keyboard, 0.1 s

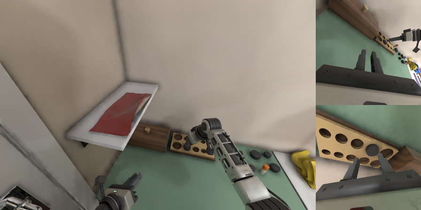R 184 541 430, -16 93 34, -90 0 -43, 51. L -86 523 242, 45 37 81, 84 -49 -24, 15. Base. Head 0 34. Camera 615, 0 56 83, 100 0 0

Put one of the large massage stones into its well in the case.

R> d16 r4 w1 e1 z4
